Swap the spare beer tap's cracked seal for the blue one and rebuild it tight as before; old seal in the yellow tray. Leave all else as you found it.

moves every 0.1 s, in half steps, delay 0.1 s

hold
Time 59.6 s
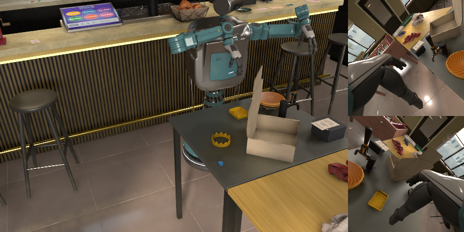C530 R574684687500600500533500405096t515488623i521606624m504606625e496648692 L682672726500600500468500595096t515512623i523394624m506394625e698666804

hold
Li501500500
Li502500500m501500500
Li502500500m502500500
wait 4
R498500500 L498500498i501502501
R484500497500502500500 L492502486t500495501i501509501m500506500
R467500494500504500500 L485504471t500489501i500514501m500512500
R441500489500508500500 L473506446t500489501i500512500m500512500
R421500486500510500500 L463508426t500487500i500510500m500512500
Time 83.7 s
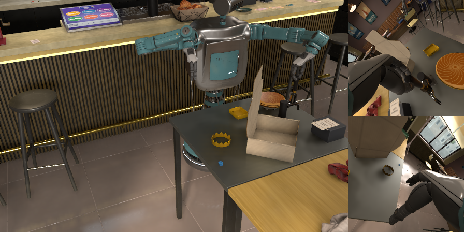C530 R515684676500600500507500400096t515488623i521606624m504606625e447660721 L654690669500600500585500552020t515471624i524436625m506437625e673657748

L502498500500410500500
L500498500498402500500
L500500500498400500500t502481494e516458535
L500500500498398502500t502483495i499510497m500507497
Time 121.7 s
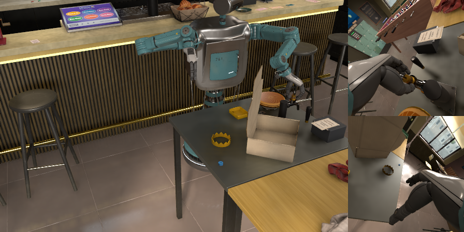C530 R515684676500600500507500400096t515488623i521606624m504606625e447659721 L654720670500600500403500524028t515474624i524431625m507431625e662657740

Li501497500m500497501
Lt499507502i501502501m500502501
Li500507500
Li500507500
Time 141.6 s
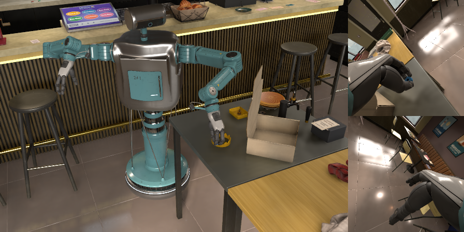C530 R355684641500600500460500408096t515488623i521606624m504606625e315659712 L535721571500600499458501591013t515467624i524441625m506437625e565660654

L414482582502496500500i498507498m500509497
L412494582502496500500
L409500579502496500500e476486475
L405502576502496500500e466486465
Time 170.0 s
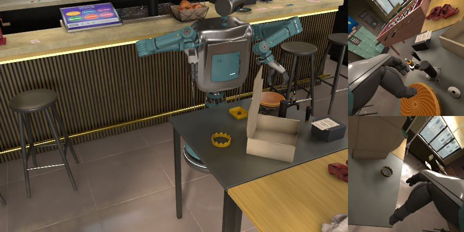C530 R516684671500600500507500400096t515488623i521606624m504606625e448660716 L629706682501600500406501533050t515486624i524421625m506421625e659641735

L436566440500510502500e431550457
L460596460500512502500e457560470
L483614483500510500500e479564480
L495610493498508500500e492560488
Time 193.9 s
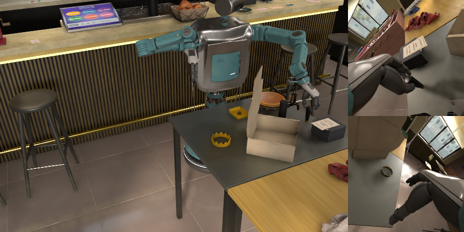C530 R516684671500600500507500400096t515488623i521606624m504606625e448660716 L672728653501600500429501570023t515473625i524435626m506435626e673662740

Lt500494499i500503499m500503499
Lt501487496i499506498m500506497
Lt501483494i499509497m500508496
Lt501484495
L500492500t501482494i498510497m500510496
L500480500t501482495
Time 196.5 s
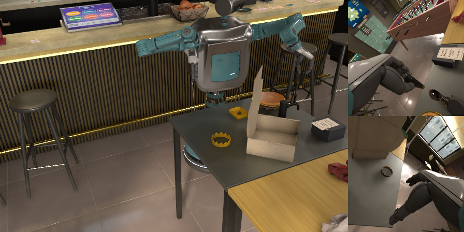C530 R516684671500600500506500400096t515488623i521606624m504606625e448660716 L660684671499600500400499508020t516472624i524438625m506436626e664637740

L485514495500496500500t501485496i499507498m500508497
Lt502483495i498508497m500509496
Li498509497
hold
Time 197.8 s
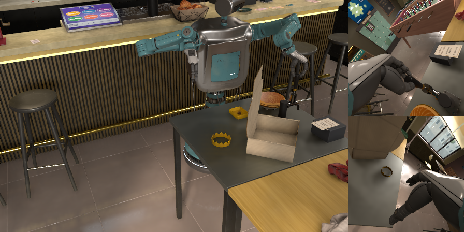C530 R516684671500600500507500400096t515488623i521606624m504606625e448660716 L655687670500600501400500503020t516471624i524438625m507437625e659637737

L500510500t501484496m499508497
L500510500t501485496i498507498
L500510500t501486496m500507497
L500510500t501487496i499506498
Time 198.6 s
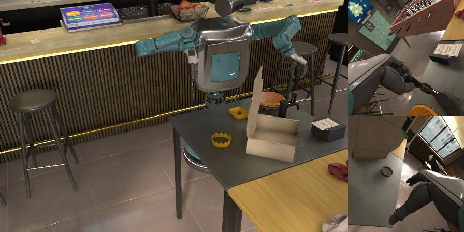C530 R516684671500600500507500400096t515488623i521606624m504606625e448660716 L655689669500600501400500503020t516472624i524438625m506437625e659638737

hold
Lm500507497
hold
L502500500500502500500
L500500500500524500500
L500500500500554500500
L502500500500584500500t500484495i499507498
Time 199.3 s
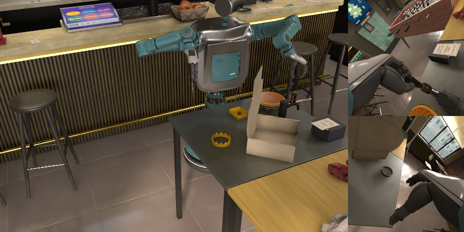C530 R516684671500600500507500400096t515488623i521606624m504606625e448660716 L654689669501600501401500515020t516472624i524438625m506437625e663637740

L502500500500602500500e578498565
L502500500500612500500
L502502500500614500500e575520570
L502502500500612500500
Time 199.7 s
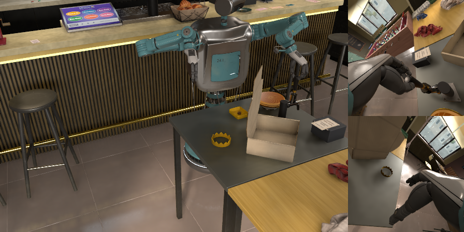C530 R516684671500600500507500400096t515488623i521606624m504606625e448660716 L654689670501600501429500570020t516472624i524438625m506437625e675638749

L502502500500610500500
L502502500500606502500
L504502501500600502500
L504502499498582502500e511530504
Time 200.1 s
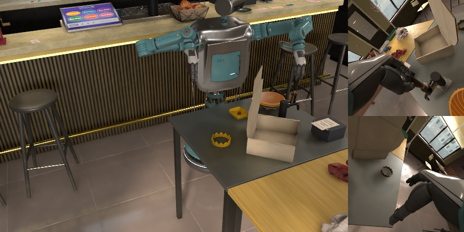C530 R516684671500600500507500400096t515488623i521606624m504606625e448660716 L654690670501600500500500600020t516471624i525438625m506437625e686645759

L502500498498546502500
L502500498500516500500t500483495i498508498m499508497
hold
hold
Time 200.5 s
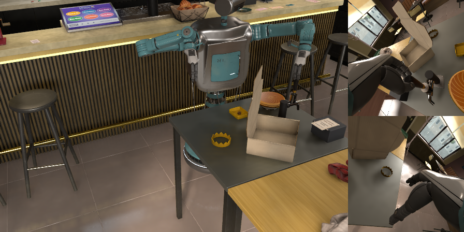C530 R516684671500600500507500400096t515488623i521606624m504606625e448660716 L654690670501600499538501593020t516471624i525437625m506437625e687649760

Lt500486496i499507498m500507497
L502500498502498502500t500494499i500503499m500503499
Lt500501500i500499500m500499500
L501500496t500501500
L499500492t500501500i500498500m500498500
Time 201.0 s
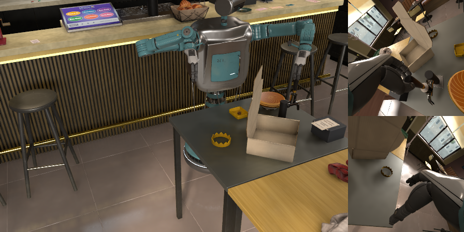C530 R516684671500600500507500400096t515488623i521606624m504606625e448660716 L654689670500600499538501593021t516472624i525437626m506436625e687649760

L499500486502498500500t500502500i500498500m500497500
L507500471500484500500t499503500i500495500m500495500
L516502456500468500500t498507499i500489500m500490500
L513502452500460500500t498505499i499490500m500491500
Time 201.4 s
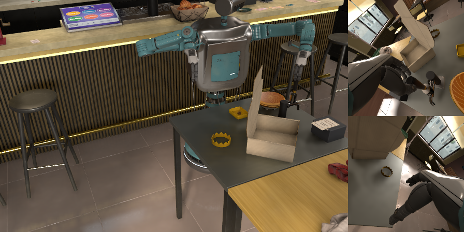C530 R516684671500600500507500400096t515488623i521606624m504606625e448660716 L655689667500600500533500594033t517481625i525434626m506433625e686649757

L500502455500460500500t499502499
L485500471498460500500t501498499
L474500487498458500500
L470500507500458500500t506497500e485472495
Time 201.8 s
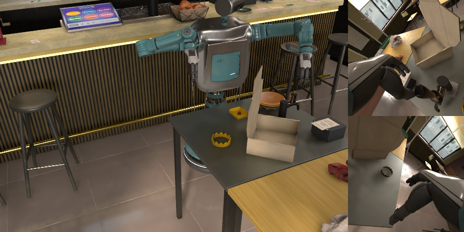C530 R517684671500600500507500400096t515488623i521606624m504606625e448660716 L656690658500600500502500600047t508485623i524424626m506424625e680646751

L473500524500458502500t510501501e491468504
L491500537500456502500t511508502
L515504543502456500500t507512503
L537504533500458500500t502511502
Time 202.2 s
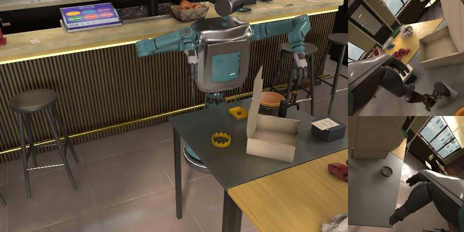C530 R516684671500600500506500400096t515488623i521606624m504606625e448660716 L652689661500600499477501597039t518477623i524424626m506424625e679641752

L545504518500458500500t497508501
L544504502502458500500t494503500
L541502487502458500500t493498500
L525502474500458498500t494492500e466490465
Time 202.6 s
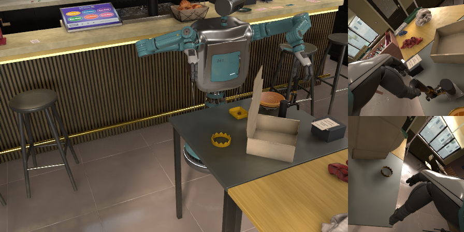C530 R516684671500600500507500400096t515488623i521606624m504606625e448660716 L660690666500600500449500586055t521494625i524424626m506424625e680640754

L508502469500458498500t498488500
L486502477498458500500t503487500
L470502488498458500500t508490500
L464502508500458500500t511497501
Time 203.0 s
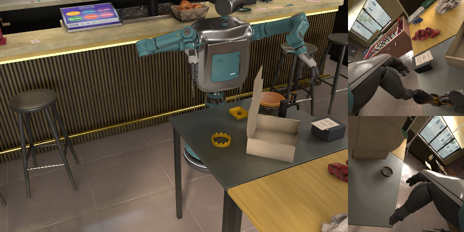C530 R517684671500600500507500400096t515488623i521606624m504606625e448660716 L664690662500600500426500567044t506483623i524424626m506424625e673638747

L467504527500458500500t509504501
L484504544500458500500t505510502
L503504549500458500500t500512502e497486506
L523502543502460500500t495511501
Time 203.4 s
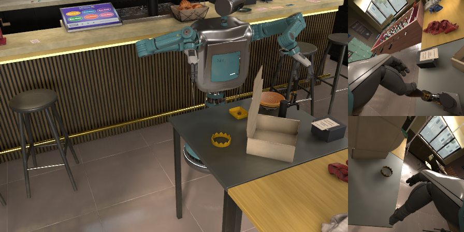C530 R516684671500600500506500400096t515488623i521606624m504606625e448660716 L658690665500600499410500543037t523476624i524424626m506424625e668637743

L537504531502460500500t491506500
L543506512502458500500t490499500
L538506495502458498500t492492500
L520504479500458498500t498487500
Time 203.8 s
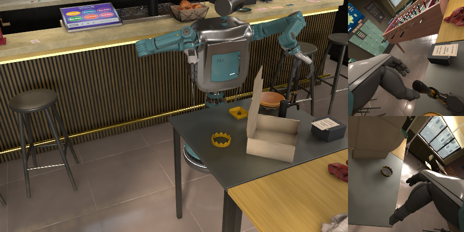C530 R516684671500600500507500400096t515488623i521606624m504606625e448660716 L663690672499600499401499516057t514496624i524424626m506424625e667636743

L503504474500458498500t505487500
L482504478500458500500t510491500
L464504487500458500500t514498501
L456506506500458500500t511505501
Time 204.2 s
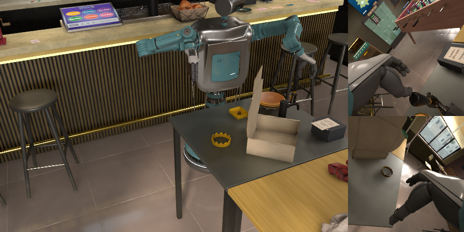C530 R517684671500600500507500400096t515488623i521606624m504606625e448660716 L666690669500600500401500486037t509475623i524424626m506424625e659640736

L456506520500460500500t506511502e464502483
L457504515500474500500t499515502e470500486
L455504500t493519503
L468504496t491517502
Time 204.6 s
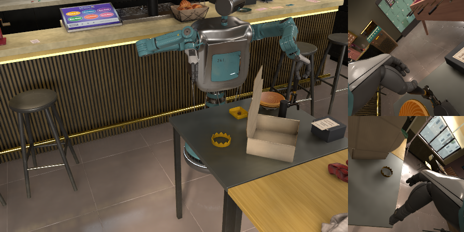C530 R516684671500600500506500400096t515488623i521606624m504606625e448660716 L657690670500600499408500461040t524479624i524424626m506424625e649642731

Lt493504501
Lt496497500
Lt497494500
hold
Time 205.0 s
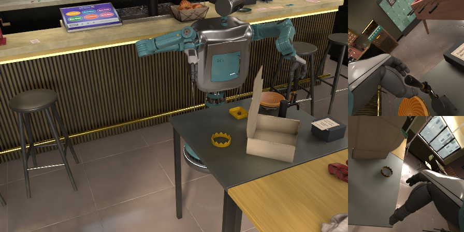C530 R516684671500600500507500400096t515488623i521606624m504606625e448660716 L654690670500600500408500461049t516487625i524424626m506424625e648642730

Lt500495500i500507500m500506500
Lt500490500i500512500m500511500
Lt500487500i500513500m500512500
Lt500487500i500507500m500505500
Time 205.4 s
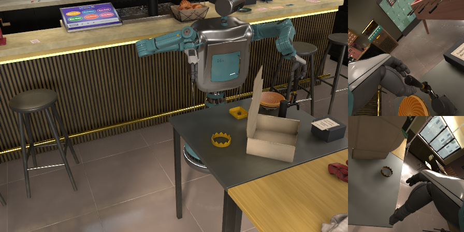C530 R516684671500600500507500400096t515488623i521606624m504606625e448660716 L654690670500600500408500461032t515478625i524432626m506431626e649642730

Lt500494500i500505500m500505500
Lt500495498i500505499m500503499
Lt502482494i499511496m500510496
Lt503472489i497516494m500513494
L500500500500514500500t503472489m500513494
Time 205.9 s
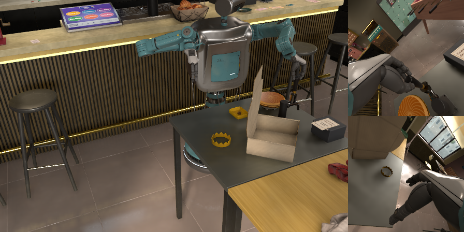C530 R516684671500600500507500400096t515488623i521606624m504606625e448660716 L654690670500600500408500461020t515472625i524437626m506436625e649642730

L500500500500540500500t504469487i497516494m499514493
L500500500500568500500i497517494m499515493
L500500498500588500500t502469487e570472549
L500500498500598500500t500470488m500514494
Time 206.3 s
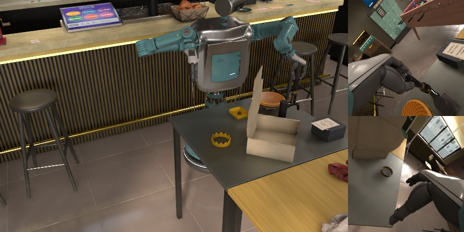C530 R516684671500600500507500400096t515488623i521606624m504606625e448660716 L654690670500600500401500486018t518470624i524437626m505437625e655639734

L500500498500604500500t499472488m501512494e578482565
L500500498500604502500t495474489i499517494m501510495
L498500498500604502500t491476490i499516494
L498498500500590500500t489478492i499514495
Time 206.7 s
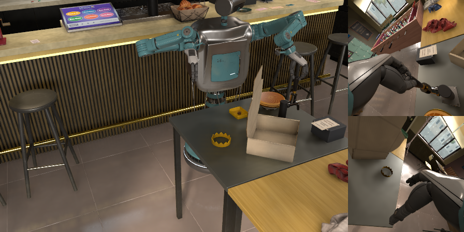C530 R516684671500600500507500400096t515488623i521606624m504606625e448660716 L655690669500600500417500555016t524469624i523438626m505438625e671635747

L501498504500564500500t488479492i498510496
L503498505500542500500t488479492m500512495e526508527
L505498505502534500500t487481492i498508497
L507498505502534500500t486483493i499507498
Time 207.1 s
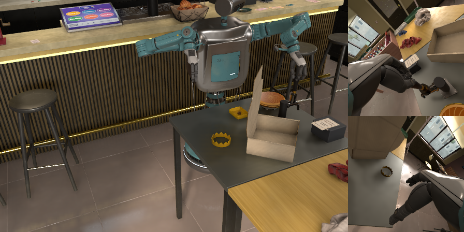C530 R516684671500600500506500400096t515488623i521606624m504606625e448660716 L653691669500600499454501589011t524465623i523443624m506437624e680639754

L509498506502534502500t485485494i499506498
L509498506502546502500t484486494i499505498
L511498506502570500500t485489495i499503499m501509496
L513498506502588500500t494491496m500507497
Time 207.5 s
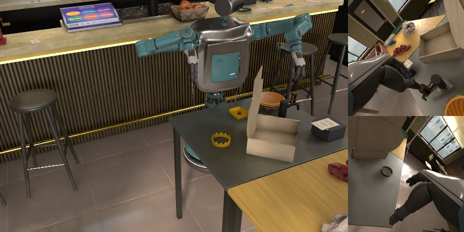C530 R516684671500600500506500400096t515488623i521606624m504606625e448660716 L652691669500600500487500599006t524462622i523445623m505437624e685644759

L517498505500596500500t494493497e516540503
L518498503500598500500t493493498i500503500m500509498e501540482
L516498501500600500500e486540463
L514500501502586500500t490498500e475528457
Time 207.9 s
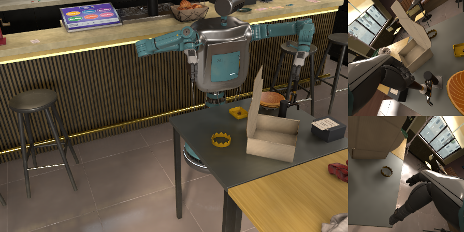C530 R516684671500600500507500400096t515488623i521606624m504606625e448660716 L653690670501600500546500589000t527456620i523444624m506439624e687650758

L514502501502550502500t489502502m500507498
Lt488506503i499503499m500504499
Lt488509504i500502500
Lt487510504m500502500
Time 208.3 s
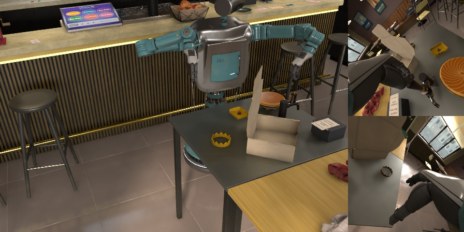C530 R516684671500600500507500400096t515488623i521606624m504606625e448660716 L652690670499600500577501564000t528453619i523444625m506441625e683654752

L514504499500500498500t487511504i500501500
L514504499500518498500t487512504m500501500
L516506499502542498500
L516506499502562498500t487512504
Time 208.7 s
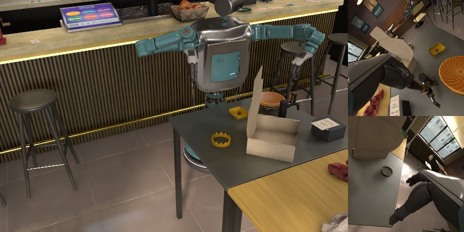C530 R516684671500600500507500400096t515488623i521606624m504606625e448660716 L652690670500600499583500556000t528454620i524443625m506440626e682654751

L517508497502572498500i500501500
L515508497502562500500t487513504
L513508496502534500500
Lt486513505i500502499m500502499
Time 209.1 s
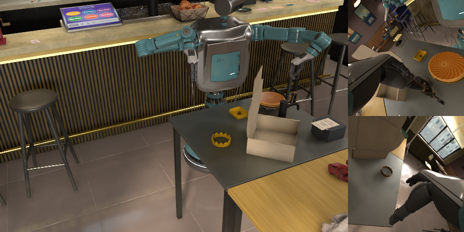C530 R516684671500600500507500400096t515488623i521606624m504606625e448660716 L653690670499600500599501514000t529451619i524442626m506440626e669655737

hold
hold
L503502496500500500500
hold
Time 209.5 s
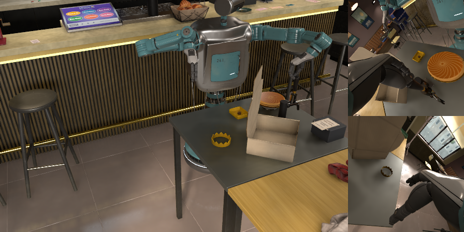C530 R516684671500600500507500400096t515488623i521606624m504606625e448660716 L653689670500600500599500513000t529452619i524442626m506441625e668655737

Lt487514505i499500500m500498500
Li500497500
Li500497500
L511506494t488515504i500496500m500498500
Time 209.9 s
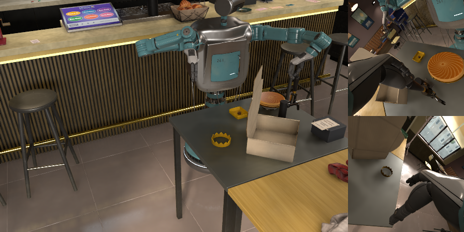C530 R516684671500600500507500400096t515488623i521606624m504606625e448660716 L652689670499600500599501512000t528453620i524441625m506440625e669655738

L516508493t489519504i500493500m500494500
L518508493502498498500t489524505i500490500m500491500
L516508493500496498500t489526506i500491500m500491500
L514510492500474498500t487529506
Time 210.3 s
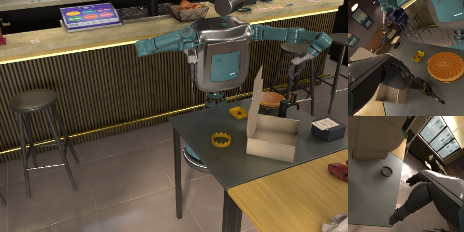C530 R516684671500600500507500400096t515488623i521606624m504606625e448660716 L653689670500600500599500513009t529456619i524432625m507433625e668655737

L513514494500446498500t484531505i500498500
L509514497502426500500t482528503
L500502502500414502500t492506500e569492578
L495496503500406502500t500494500
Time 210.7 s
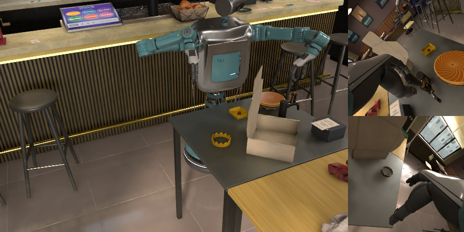C530 R517684671500600500507500400096t515488623i521606624m504606625e448660716 L655690669502600500582499557044t512488625i524429625m507429625e682655750

L498498502500404502500t503490500
L498502500500404502500
L498500500498404502500e509456530
L498498502498414502500
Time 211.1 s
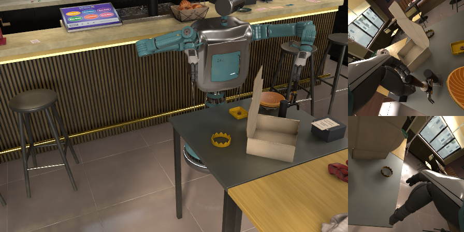C530 R516684671500600500507500400096t515488623i521606624m504606625e448660716 L655691670501600501535499594035t514479625i524429625m507429625e687651758

L500498500498448502500
hold
hold
hold
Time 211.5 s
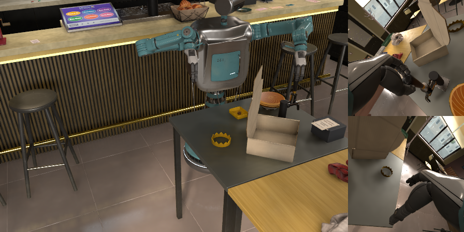C530 R516684671500600500507500400096t515488623i521606624m504606625e448660716 L655690669500600500504500600035t515478625i524429625m507429625e686646760

hold
hold
Lt500496500i500504500m500504500
Lt500490500i500505500m500509500
Lt500495500i500505500m500507500
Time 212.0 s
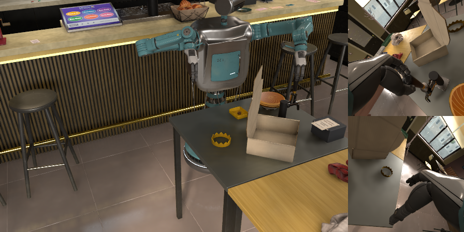C530 R516684671500600500507500400096t515488623i521606624m504606625e448660716 L654690670500600500504500600031t515476625i524431625m507431625e686646760

Lt500494500i500505500m500505500
Lt501500499i500505500m500501500
Lt501490497i499504499m500504498
Lt502477492i498508497m499510496
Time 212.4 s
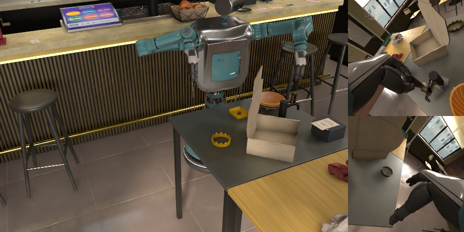C530 R516684671500600500507500400096t515488623i521606624m504606625e448660716 L654690670500600500504500600023t515473625i524436626m507436625e686646760

Lt503470489i498511495m499513494
L500500500500506500500t503476492i499509497m499510496
L500500500500526500500t503476492i499510497m500511496
L500500500500550500500i499509497
L498500500502570500500i498510497
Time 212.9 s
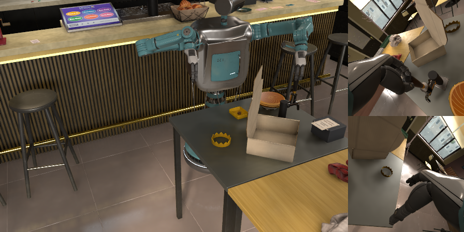C530 R516684671500600500507500400096t515488623i521606624m504606625e448660716 L655690670501600500516500599019t517470624i524436625m506437625e687648760

L496502499502582500500t499473490i498513496m500512495
L494502501500588502500t496471488i498516495m500513494
L491500503500580502500t492469487i498518494m500512494
L491500504500550502500t488471487
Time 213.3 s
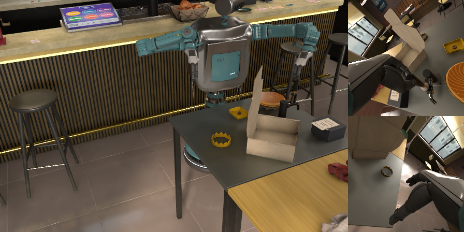C530 R517684671500600500507500400096t515488623i521606624m504606625e448660716 L656690669500600500561500580017t526468624i523434625m505440624e686653756

L489500506502522500500t485472488i498519493
L498498502500488498500t483472487m501508495
Lt481472487
hold
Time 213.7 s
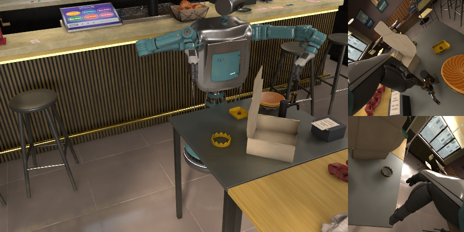C530 R517684671500600500507500400096t515488623i521606624m504606625e448660716 L656690669500600499573501568015t529467623i523434625m505442624e684655753

Lt480472487
hold
Lt490486495i499510497m501505497
L496498501t504499500i500501500m500501500
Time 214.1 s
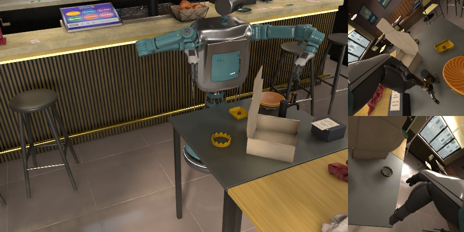C530 R516684671500600500507500400096t515488623i521606624m504606625e448660716 L656690669500600499570501571016t523468624i523433625m505441624e685655754

Lt504500500i500499500m500499500
Lt503500500i500499500m500498500
Lt502500499i500498500m500497500
Lt502501499i500497500m500497500
